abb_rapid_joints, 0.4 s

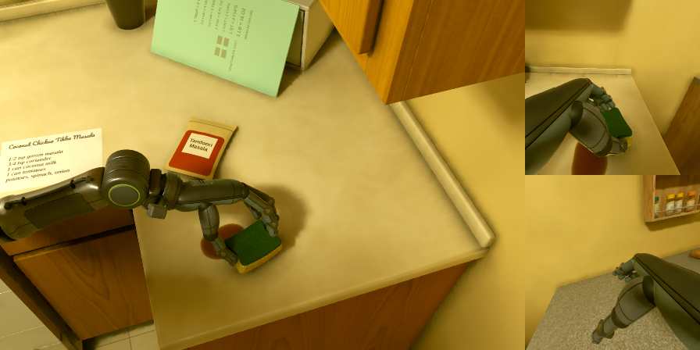R joints -3 61 99 59 -27 54, 627 -560 184, 52 53 -67, 82 -54 20, 114, tips 18 -13 147, 25 124 148, 5 125 149, -15 125 145, -33 123 122. L joints -1 23 111 35 -49 33, 595 304 52, 33 -54 -78, -94 -29 -19, 71, tips 19 -12 148, 25 -99 149, 5 -102 149, -15 -105 145, -33 -98 130. Torso joints 904. Camera 482 -132 855, 18 57 -80, 95 -30 0
T_ROB_R: MoveAbsJ [-2.5,60.8,99.4,58.6,-26.5,53.9], vmax, fine, tool0;
T_ROB_R: g_MoveTo 114.2;
T_ROB_R: Set_thumb [17.7,-12.6,147.0];
T_ROB_R: Set_index [25.1,124.1,148.4];
T_ROB_R: Set_middle [4.7,124.6,149.1];
T_ROB_R: Set_ring [-14.9,125.1,144.7];
T_ROB_R: Set_little [-33.4,122.9,122.4];
T_ROB_L: MoveAbsJ [-0.9,23.2,110.6,35.0,-48.9,32.5], vmax, fine, tool0;
T_ROB_L: g_MoveTo 70.7;
T_ROB_L: Set_thumb [18.5,-11.8,148.1];
T_ROB_L: Set_index [24.8,-98.7,149.0];
T_ROB_L: Set_middle [4.6,-102.1,149.4];
T_ROB_L: Set_ring [-14.9,-105.3,144.8];
T_ROB_L: Set_little [-32.8,-98.0,130.1];
Set_torso [904.4];

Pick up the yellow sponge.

T_ROB_R: MoveAbsJ [-2.5,60.8,99.4,58.6,-26.5,54.0], vmax, fine, tool0;
T_ROB_L: MoveAbsJ [-1.0,23.2,110.5,35.4,-48.9,32.2], vmax, fine, tool0;
T_ROB_L: g_MoveTo 55.5;
T_ROB_L: Set_thumb [17.8,-15.1,148.0];
T_ROB_L: Set_index [24.8,-98.8,149.0];
T_ROB_L: Set_middle [4.8,-100.4,149.1];
T_ROB_L: Set_ring [-15.6,-105.4,144.8];
T_ROB_L: Set_little [-32.7,-97.8,130.1];
